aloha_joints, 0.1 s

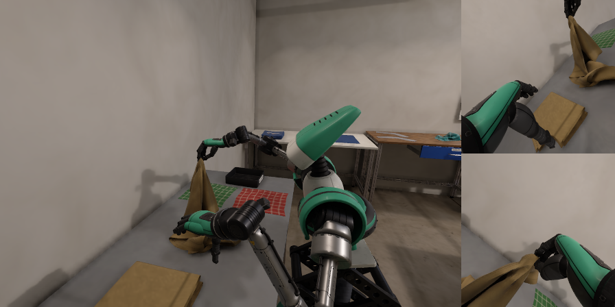R joints 121 40 -75 110 52 -83 66, 588 -68 353, 48 4 -88, 87 4 48, 0, tips 15 50 120, 23 60 126, 5 52 123, -12 52 122, -28 54 109. L joints 30 58 39 114 91 -97 -12, 440 399 281, 30 -17 -94, -81 47 -34, 96, tips 15 12 123, 21 -106 124, 4 -106 125, -12 -107 122, -28 -104 102. Torso joints 164. Base. Camera 252 884 681, 20 -94 -29, -98 -20 -1
[0.521, 1.010, 0.688, 1.987, 1.588, -1.688, -0.214, 1.00, 0.015, 0.012, 0.123, 0.021, -0.106, 0.124, 0.004, -0.106, 0.125, -0.012, -0.107, 0.122, -0.028, -0.104, 0.102, 2.109, 0.691, -1.301, 1.922, 0.900, -1.452, 1.153, 0.00, 0.015, 0.050, 0.120, 0.023, 0.060, 0.126, 0.005, 0.052, 0.123, -0.012, 0.052, 0.122, -0.028, 0.054, 0.109, 0.164, 0.000, 0.000, 0.000]

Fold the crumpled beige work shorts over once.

[0.520, 1.008, 0.689, 1.989, 1.587, -1.689, -0.215, 1.00, 0.015, 0.012, 0.123, 0.021, -0.106, 0.124, 0.004, -0.106, 0.125, -0.012, -0.107, 0.122, -0.028, -0.104, 0.102, 2.144, 0.715, -1.287, 1.928, 0.899, -1.397, 1.121, 0.00, 0.019, 0.070, 0.109, 0.020, 0.040, 0.118, 0.005, 0.048, 0.121, -0.012, 0.052, 0.122, -0.028, 0.055, 0.109, 0.164, 0.000, 0.000, 0.000]
